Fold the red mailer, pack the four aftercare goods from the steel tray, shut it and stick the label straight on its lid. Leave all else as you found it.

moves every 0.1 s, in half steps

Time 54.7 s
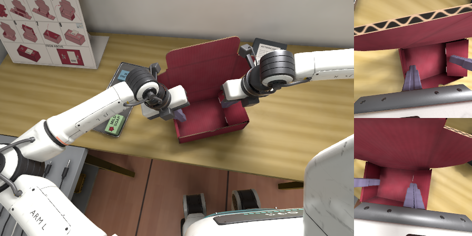C566 R531648327477596519596519520000e619568300 L495653317530595507593469519000e416585266

hold
L496522501497502499500
hold
hold
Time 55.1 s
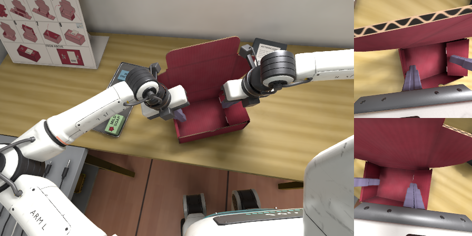C566 R532648327477596519596519520000e619569299 L495653317530595507593469518000e416585267

R499508503
R499514504
R504518505499500498500
R510518505501500496500e500498500
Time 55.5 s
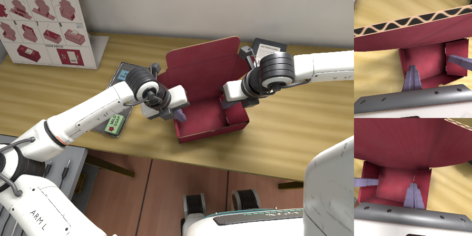C566 R532650327478596519596519520000e619569300 L495653317530595507593469518000e416585267

R517518506501500496500e504498499
R522520509500502494500e504498499
R522518507e504500499
Re504506501
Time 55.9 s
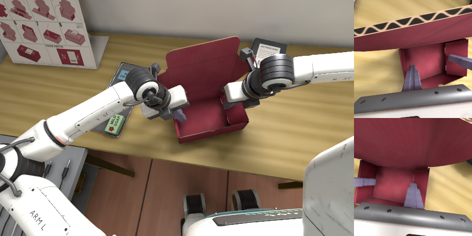C566 R533651327478596519596518520000e619569299 L495653317531595507593469518000e416585267

R517514506
hold
hold
hold
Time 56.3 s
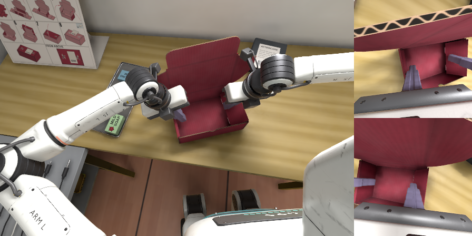C566 R534651327478596519596518520000e620569300 L495653317530595507593469518000e416585267

hold
hold
R510504505501500496500
hold
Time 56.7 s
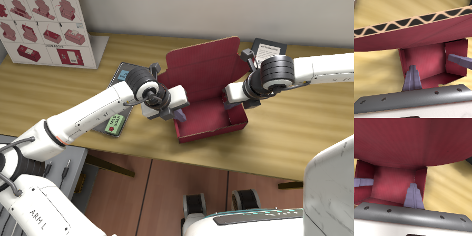C566 R534652327479596519597517520000e620570300 L495653317530595507593469518000e416585267

hold
hold
hold
hold
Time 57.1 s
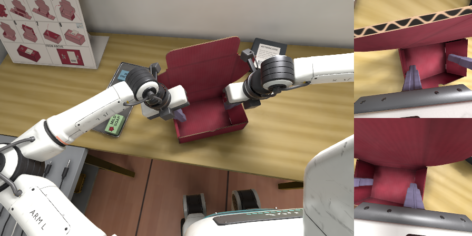C566 R534653327479596519597517520000e620570300 L495653317530595507593469518000e416585267

hold
hold
hold
hold
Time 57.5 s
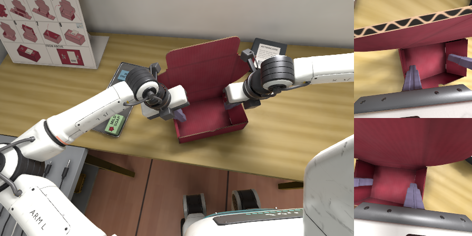C566 R535653327479596519597517520000e620570300 L495653317530595507593469518000e416585267

hold
hold
R513508506503500484500
R520514508506500475500
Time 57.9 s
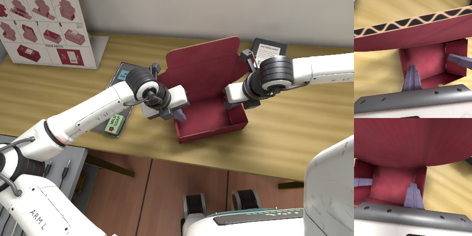C566 R535653327482596520597514520000e618569300 L495653317530595507593469518000e416585267

R526516507505502473500
R529516511504502477500
R529514509502502482500
hold
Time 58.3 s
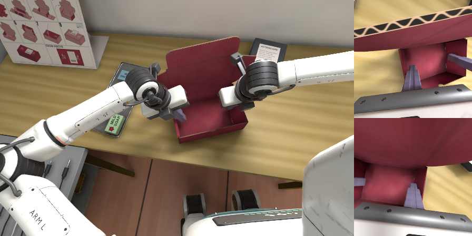C566 R536654328494597523598502521000e611567301 L495653317531595507593469518000e416585267

hold
hold
hold
hold
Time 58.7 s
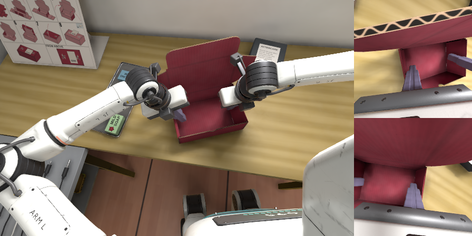C566 R537654328494597522598501521000e612567301 L495653317530595507593469518000e416585267

hold
hold
hold
hold
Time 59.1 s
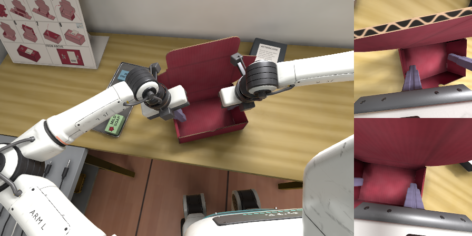C566 R537654328495597522598501521000e612567301 L495653317530595507593469518000e416585267

hold
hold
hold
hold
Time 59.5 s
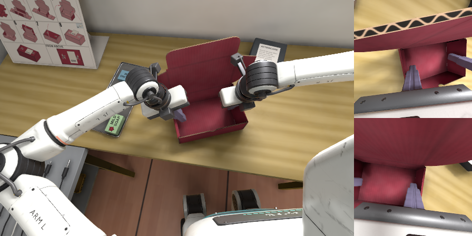C566 R537655328495597522598500520000e612567301 L495653317530595507593469518000e416585267

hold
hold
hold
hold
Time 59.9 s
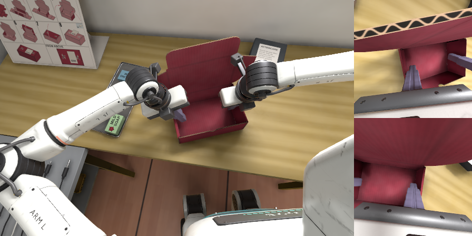C566 R538655328495597522598500520000e612567301 L495653317530595507593469518000e416585267

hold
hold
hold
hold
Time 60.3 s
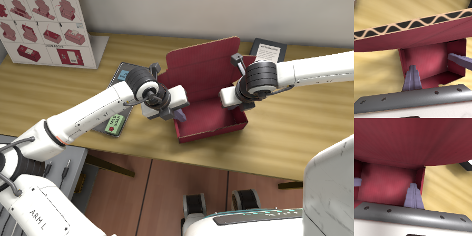C566 R538655328496597522598500520000e611567301 L495653317530595507593469518000e416585267

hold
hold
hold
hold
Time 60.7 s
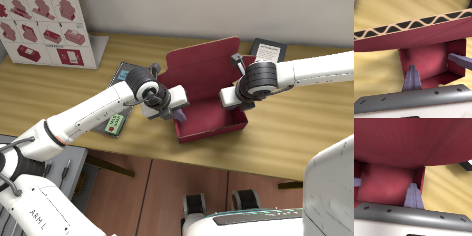C566 R538655328496597522598500520000e611567301 L495653317530595507593469518000e416585267

R499496503498500507500
R490488502495500517500
R494480502495500521500
R506476504496500523500
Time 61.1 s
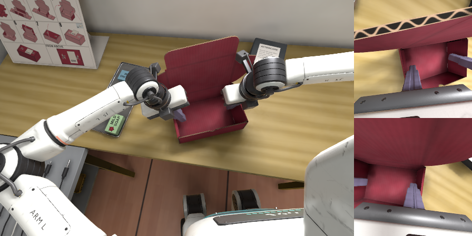C566 R536653328485597520597511520000e617569300 L495653317530595507593469518000e416585267

R517486506
R527502509500500500500
R527516509502500487500e494492500
R527524509503502480500e472490506
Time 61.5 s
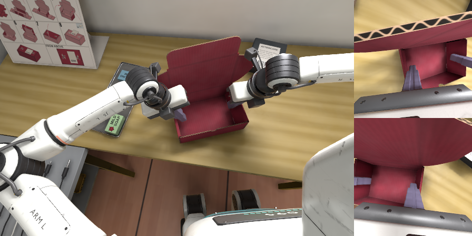C566 R537652328481596520597515520000e621569299 L496653318531595507593469518000e416585267

R534524511505502468500e454484508
R538528512507502461500e440482509
R536526512504502471500
R534524511
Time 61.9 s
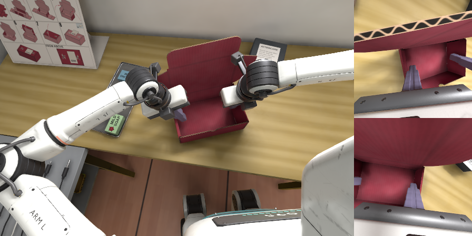C566 R539653328498597524598497521000e611565301 L496653318531595507593468518000e416585267

hold
hold
hold
R529530509
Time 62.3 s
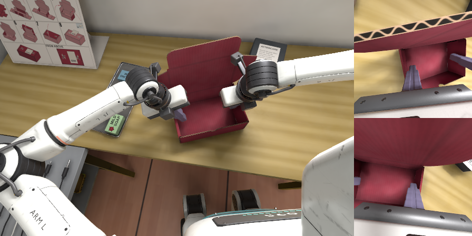C566 R539653328498597524598497521000e611565301 L496653318531595507593468518000e416585267

R524540508499502496500
R520540508496502508500
R515536505492502520500
R506528504490502531500
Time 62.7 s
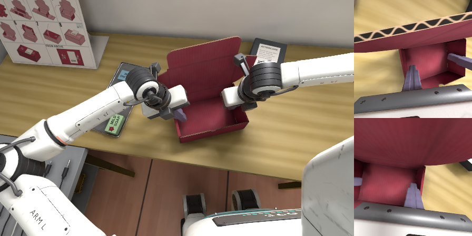C566 R538655328490597522598506520000e615568300 L496653318531595507593468518000e416585267

R501526504491502533500
R505528502494500524500
R510530503495500510500
hold
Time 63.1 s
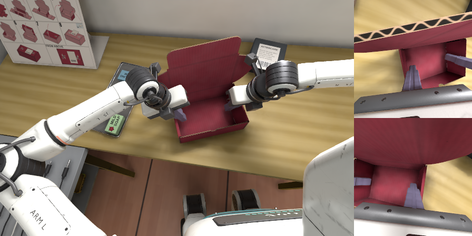C566 R535657328473595519595523520000e624574299 L496653318531595507593469518000e416585267

hold
hold
hold
R516506486488500485500 L493528498
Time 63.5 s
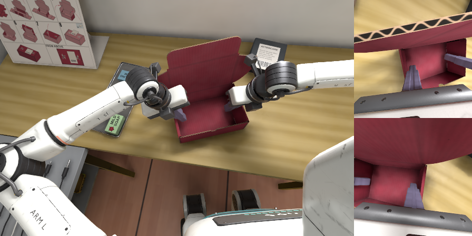C566 R535658327475595518596522520000e624574299 L496653318531595507593469518000e416585267

R519492465480498469500 L489534500
R520474455475496471500
R520466456474496482500
R525480476483496494500
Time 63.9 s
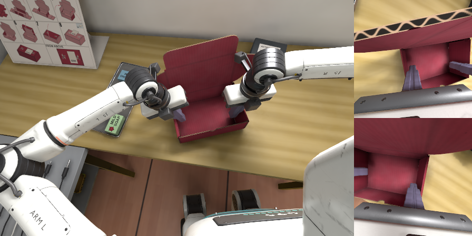C566 R538653319491600501598508520000e615570301 L495653317530595507593469518000e416585266

R528496494492498501500 L496532499
R530514502497500497500
R536524504499500485500
R538524505501500474500
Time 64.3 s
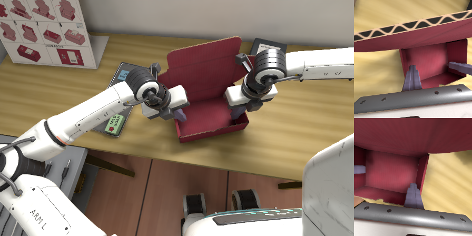C566 R540655318493600500598507521000e616571301 L496653318531595507593468518000e416585267

R541518506504502469500
R541514506503502473500
L489534498496498501500
hold
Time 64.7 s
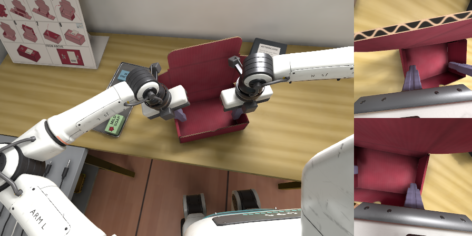C566 R541656319503600502598497521000e610569302 L496653318530595507593469518000e416585267

hold
hold
hold
hold
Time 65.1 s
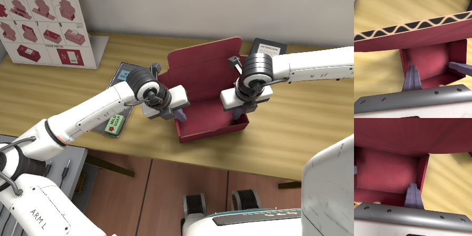C566 R541656319504600502598496521000e610569302 L496653318530595507593469518000e416585267

hold
hold
hold
hold
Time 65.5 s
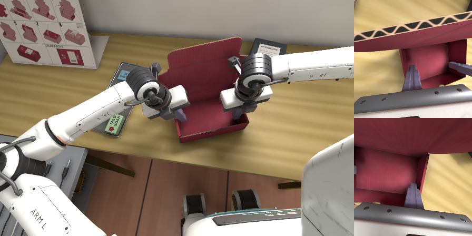C566 R541656319504600502598495521000e610569302 L496653318530595507593469518000e416585267

hold
hold
hold
hold
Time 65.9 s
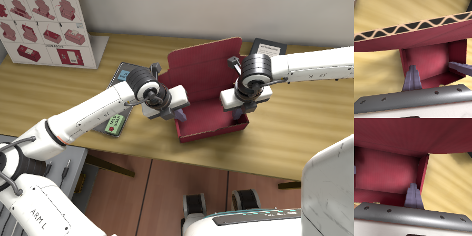C566 R541656319505600502598495521000e609569302 L496653318530595507593469518000e416585267

hold
hold
hold
hold
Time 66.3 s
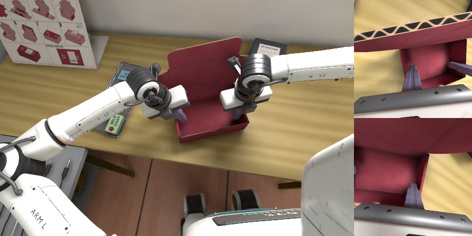C566 R542656319505600503598495521000e609569302 L496653318530595507593469518000e416585267

R527508503499502496500
R508504497496504501500
R488498490496504506500
R488486490495502510500e518494496
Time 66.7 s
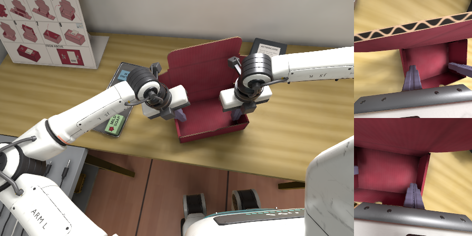C566 R540655317502600501598498519000e609569302 L495653318530595507594470518000e416585267

R495476498497500514500e529488492 L489532498
R510484505498500511500e537494491
R526500507498500505500e536504493
R533516509499500496500
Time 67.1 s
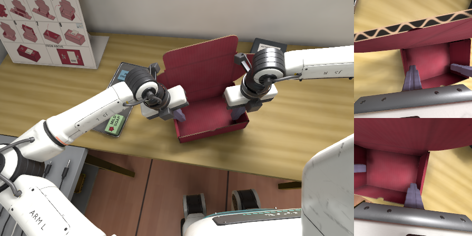C566 R540653317494600499598506520000e615568301 L495653318530595507593469519000e416585266

R540526511500502489500 L496532499
R541524508501502485500
R539516509503502484500
R537514508502502487500
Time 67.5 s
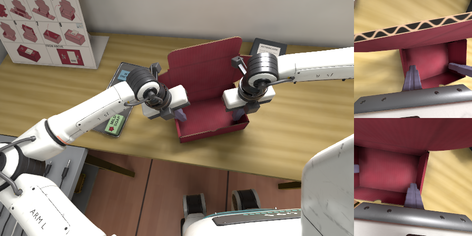C566 R541656318500600501598500520000e612569301 L496653318530595508593469518000e416585267

R535514509
hold
hold
hold
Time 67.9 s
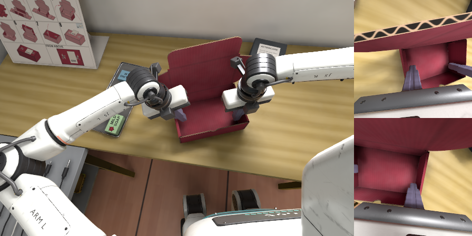C566 R541656318501600501598499520000e612569301 L496653318530595508593469518000e416585267

hold
hold
hold
R507504502498502501500
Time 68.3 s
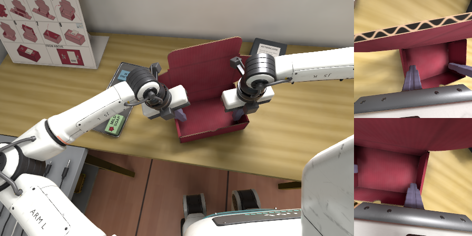C566 R541656318502600501598498520000e611569302 L496653318530595508593469518000e416585267

R482494498496502508500
R482476498495500515500 L489532498
R492462501496500518500 L489532498
R506474504497500516500
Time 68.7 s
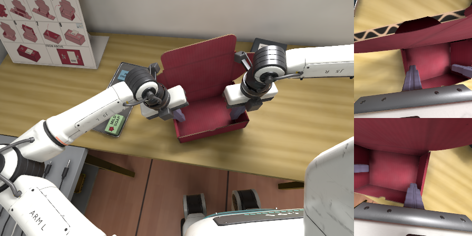C566 R538651317491600499598510520000e615569301 L494653317530595507593469519000e416585266

R520498508498500507500
R531522510
R538536512501502491500 L497532499
R543532512502502482500
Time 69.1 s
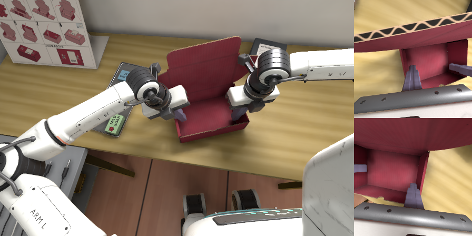C566 R540655317490599499597510520000e618571300 L496653318530595507593469518000e416585267

R543520512504502477500
R541516513502502482500
R536514512500502489500
hold
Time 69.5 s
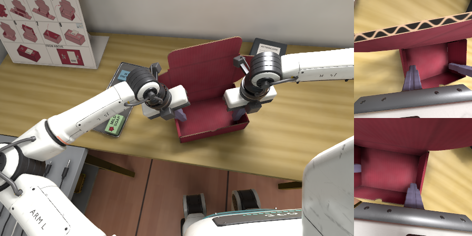C566 R541655317497600500598503520000e614570301 L496653318530595508593469518000e416585267

hold
hold
hold
hold
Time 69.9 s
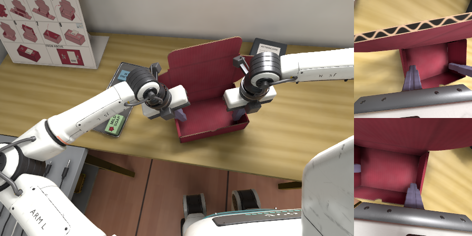C566 R541656317497600500598503520000e614570301 L496653318530595508593469518000e416585267

hold
hold
hold
R508502505497502503500
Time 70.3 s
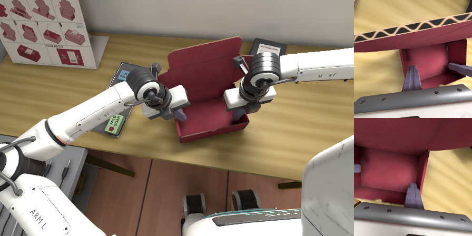C566 R541656317498600500598502520000e614570301 L496653318530595508593469518000e416585267

R485490501495502515500
R485476499493500526500
R494468502493500532500
R508482505494500524500 L493532498
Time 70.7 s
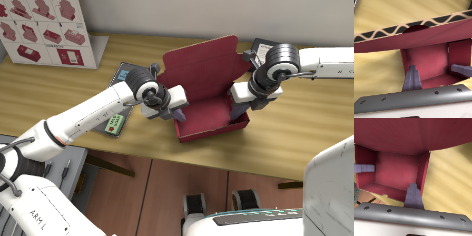C566 R538651317478597496596522519000e622572299 L495653318530595507593469519000e416585267

R520500508496500512500
R524526508
R527542509501502496500 L493532498
R524534508
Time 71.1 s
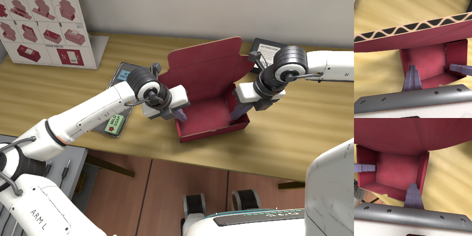C566 R539653317474597496595526519000e627576298 L496653318530595508593469518000e416585267

hold
R522530507
hold
R522530507498500494500
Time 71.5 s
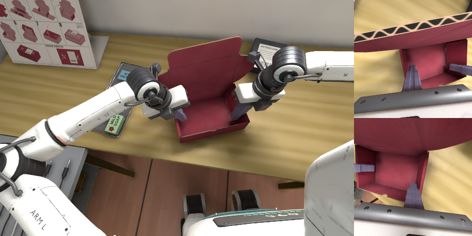C566 R539653317475597496595525519000e626575298 L496653318530595508593469518000e416585267

R529534509501500485500e484492504
R536536510502500471500e463482509
R541536513505502462500e449482512
R545532513505502462500
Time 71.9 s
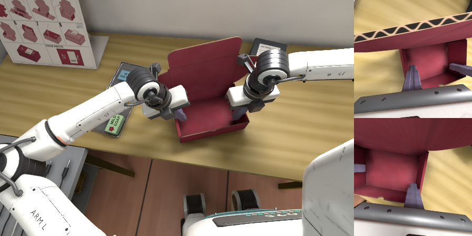C566 R541654317494600500598506520000e617570300 L496653318530595508593469518000e416585267

R541528513504502475500
hold
hold
hold
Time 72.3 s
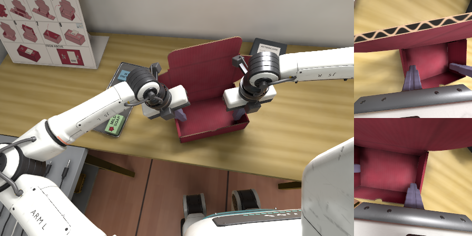C566 R541655318499600501598500520000e613569301 L496653318530595508593469518000e416585267

hold
hold
hold
hold
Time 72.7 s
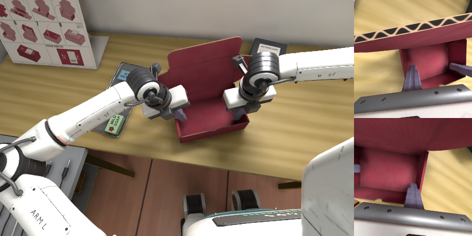C566 R542655318500600501598500520000e613569301 L496653318530595508593469518000e416585267

hold
hold
hold
hold
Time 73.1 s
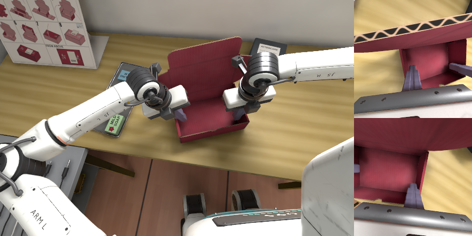C566 R542655318500600501598499520000e612569301 L496653318530595508593469518000e416585267

hold
hold
hold
R503508503495502515500
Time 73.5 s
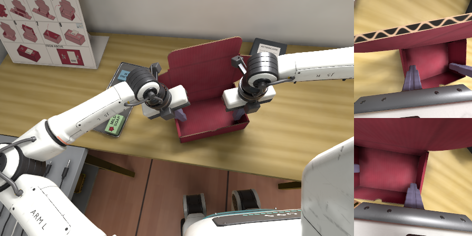C566 R541655318500600501598500520000e612569301 L496653318530595508593469518000e416585267

R478492497490502536500
R478476497486500554500
R485468499486498561500 L489532498
R497478503490500548500
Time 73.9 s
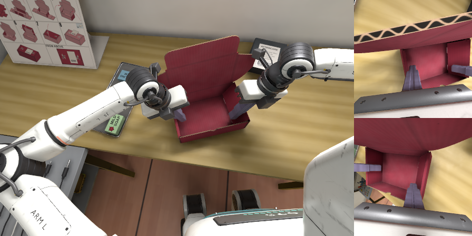C566 R537650317462592493590539518000e630577297 L495653318530595507593469518000e416585267

R508494505493500532500
R508512505495500517500
R504528505
R501544504501500496500
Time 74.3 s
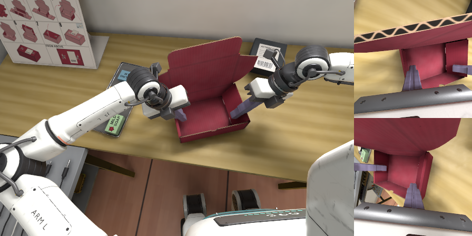C566 R538650317451587491585549517000e638583293 L496653318530595508593469518000e416585267

R501560502500500494500
R503558501
R505552502
hold
